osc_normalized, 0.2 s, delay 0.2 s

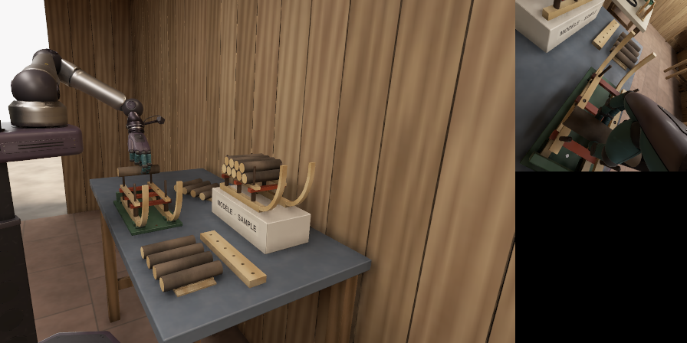R 379 -17 160, 3 17 -98, -30 -94 -17, 30, tips 15 24 124, 24 69 125, 7 70 125, -10 42 56, -22 42 51. Base. Camera -265 -1095 465, 76 60 -24, 63 -77 4

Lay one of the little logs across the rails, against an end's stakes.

[0.001, 0.005, -0.057, 0.000, 0.000, 0.000, 0.68, 0.000, 0.000, 0.000, 0.000, 0.000, 0.000, 0.000, 0.000, 0.000, 0.000, 0.000, 0.000, 0.000, 0.000, 0.000, 0.000, 0.000, 0.000]
